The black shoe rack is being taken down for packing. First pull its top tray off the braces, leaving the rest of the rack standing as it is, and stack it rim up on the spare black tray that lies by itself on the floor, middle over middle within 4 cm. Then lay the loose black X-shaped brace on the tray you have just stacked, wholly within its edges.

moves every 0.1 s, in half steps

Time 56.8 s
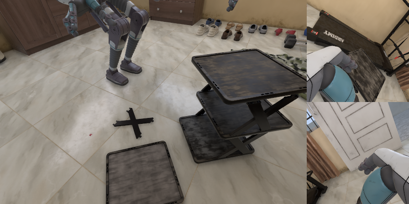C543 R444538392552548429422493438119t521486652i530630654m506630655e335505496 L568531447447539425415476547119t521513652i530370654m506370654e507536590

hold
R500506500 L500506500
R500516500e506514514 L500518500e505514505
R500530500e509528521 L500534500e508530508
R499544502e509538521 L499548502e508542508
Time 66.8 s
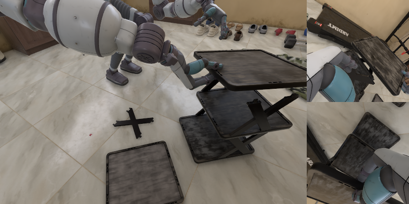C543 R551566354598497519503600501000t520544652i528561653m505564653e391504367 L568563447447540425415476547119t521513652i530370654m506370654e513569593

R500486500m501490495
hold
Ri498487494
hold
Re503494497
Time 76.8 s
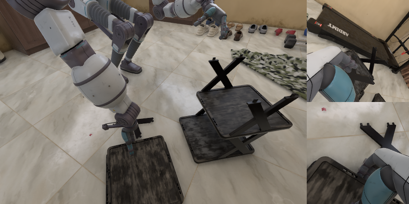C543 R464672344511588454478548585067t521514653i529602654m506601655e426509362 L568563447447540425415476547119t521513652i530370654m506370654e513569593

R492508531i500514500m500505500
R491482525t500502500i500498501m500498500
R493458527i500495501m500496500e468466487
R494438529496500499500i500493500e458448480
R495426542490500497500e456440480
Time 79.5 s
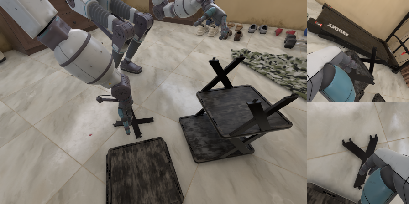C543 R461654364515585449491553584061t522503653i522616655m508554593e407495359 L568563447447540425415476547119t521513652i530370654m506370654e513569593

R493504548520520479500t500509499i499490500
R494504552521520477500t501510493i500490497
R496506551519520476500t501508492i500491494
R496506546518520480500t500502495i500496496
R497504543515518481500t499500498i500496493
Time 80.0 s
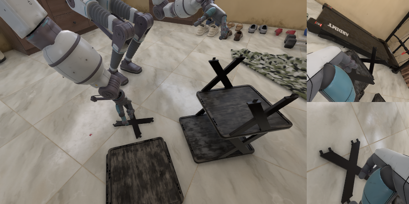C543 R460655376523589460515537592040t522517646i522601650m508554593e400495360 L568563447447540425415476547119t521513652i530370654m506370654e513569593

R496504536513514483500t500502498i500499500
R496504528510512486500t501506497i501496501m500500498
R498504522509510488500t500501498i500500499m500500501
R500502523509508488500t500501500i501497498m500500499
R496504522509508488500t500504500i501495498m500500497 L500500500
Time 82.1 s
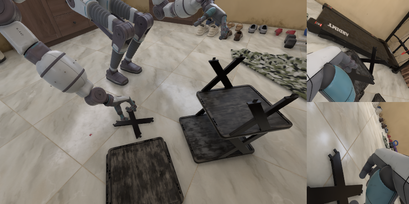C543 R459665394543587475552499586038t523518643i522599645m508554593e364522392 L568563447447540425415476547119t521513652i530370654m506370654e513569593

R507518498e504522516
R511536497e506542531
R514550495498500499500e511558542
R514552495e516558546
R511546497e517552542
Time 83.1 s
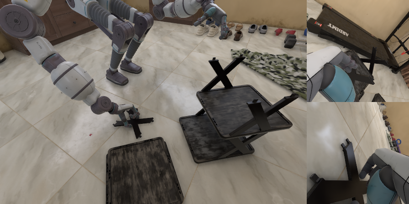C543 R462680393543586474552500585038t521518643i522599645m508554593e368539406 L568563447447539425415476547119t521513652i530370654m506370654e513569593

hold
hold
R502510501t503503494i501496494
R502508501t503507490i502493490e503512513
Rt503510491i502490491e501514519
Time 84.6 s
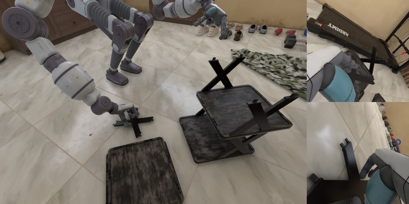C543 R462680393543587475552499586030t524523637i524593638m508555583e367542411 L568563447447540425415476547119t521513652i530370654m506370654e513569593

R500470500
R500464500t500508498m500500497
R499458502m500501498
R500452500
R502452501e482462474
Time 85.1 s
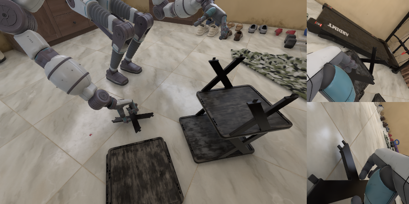C543 R462669393543587474552499586027t523525637i525591637m508556579e361535407 L568563447447540425415476547119t521513652i530370654m506370654e513569593

R500462500e488468476
R500474500
R499486502
hold
hold
hold
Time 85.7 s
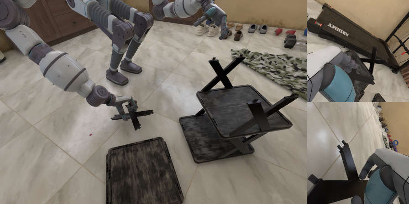C543 R462664393543587475552499586028t523525637i525591637m508556579e359529403 L568563447447540425415476547119t521513652i530370654m506370654e513569593

R503488488500504500500
R505474472500510500500
R512454449500516500500
R517442430500522500500
R519444414500526500500e497458464
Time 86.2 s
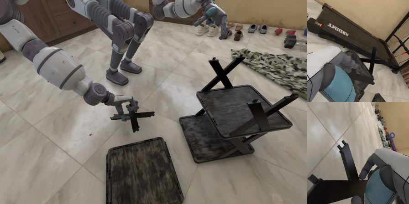C543 R464655383540587470561499579028t523525637i525591637m508556579e358523399 L568563447447540425415476547119t521513652i530370654m506370654e513569593

R521458408500528500500e507472469
R523474401500530500500e514490479
R525488395498530499500e523506485
R525498393498528499500e531514486
R526504391500528500500e536518483
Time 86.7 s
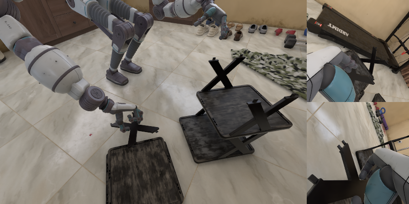C543 R470649356531587461579499561028t523525637i525591637m508556579e362521393 L568563447447540425415476547119t521513652i530370654m506370654e513569593

R526506391500528500500e540520482
R525506393498528499500e544520483
R524510399498526499500e547522486
R519518408498522499500
R518530420498518501500
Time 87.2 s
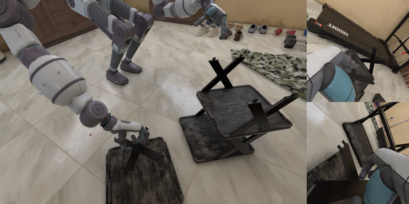C543 R476652328522587455591498541028t523525637i525591637m508556579e375527389 L568563447447540425415476547119t521513652i530370654m506370654e513569593

R515538431499514502500
R513546445499510502500
R510554455498508499500
R507558469
R503558480e566544516
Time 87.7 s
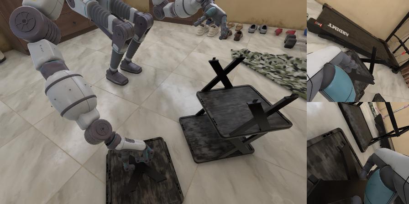C543 R479664314518587453595498532028t523525637i525591637m508556579e392541393 L568563447447540425415476547119t521513652i530370654m506370654e513569593

R503544490e551528510
R501532496
R500520500
R500512500
hold
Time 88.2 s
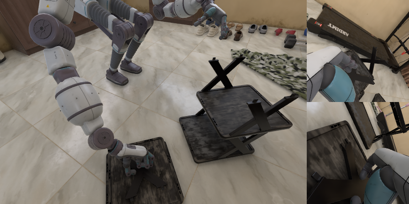C543 R479672313518587453595498533028t525525637i524590637m508556579e401547395 L568563447447540425415476547119t521513652i530370654m506370654e513569593

Rt499508497i500495499
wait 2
Rt499504499i500497500
Rt500500501i500499500
R499500502t500499501i500500501
R500496500t498499501i499501502
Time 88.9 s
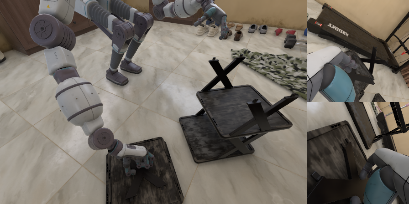C543 R479672313518587453595498532029t525524638i524591637m508556579e401547395 L568563447447540425415476547119t521513652i530370654m506370654e513569593

R500490500t497499503i499502503
R500482500t500501500i500499500
R498458501t498497505i499503505m500499503
R493434502t497493509i498506509m500499507
R480422511t498491512i498508514m500498509
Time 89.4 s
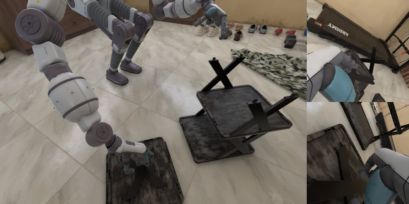C543 R478663313517586452595499532035t522520644i523595644m508555583e391540392 L568563447447540425415476547119t521513652i530370654m506370654e513569593

R469424523t500489509i499512510m500500509e414424472 L500500500
R456430531t502489505i500509505m500500506e413420476
R446432537t502488502i500512502m500501504e414422487
R442432538t500491501i500509501m500500502e416426498
R442432536t499495500e423426502
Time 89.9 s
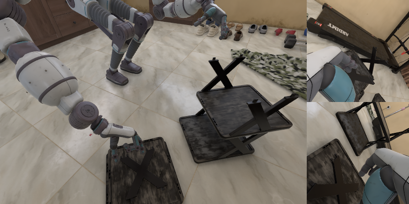C543 R467644321517586452595499532061t523502654i522614655m508554592e368519387 L568563447447539425415476547119t521513652i530370654m506370654e513569593

R444438537e429434508
R450444532e438446514
R463458523e452462518
R476474512e472478511
R488488505e488490505
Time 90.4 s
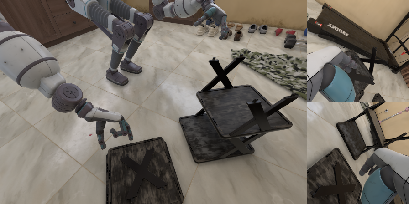C543 R456632329517586453595499532063t521501654i522615655m508554593e354506389 L568563447447539425415476547119t521513652i530370654m506370654e513569593

Re495498503 L500500500
hold
hold
hold
L500500500
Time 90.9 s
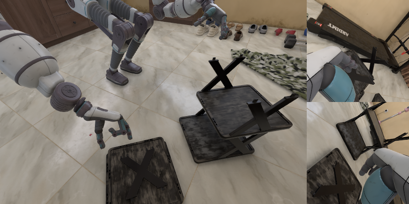C543 R455631329517586453595499532063t521501654i522615655m508554593e354506389 L568563447447540425415476547119t521513652i530370654m506370654e513569593

hold
hold
hold
R498500499
hold
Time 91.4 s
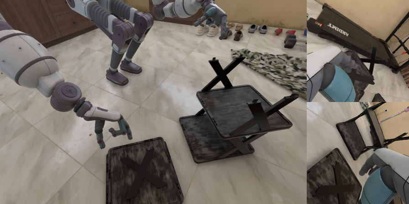C543 R455631329517586453595499532063t521501654i522615655m508554593e354506389 L568563447447540425415476547119t521513652i530370654m506370654e513569593

done
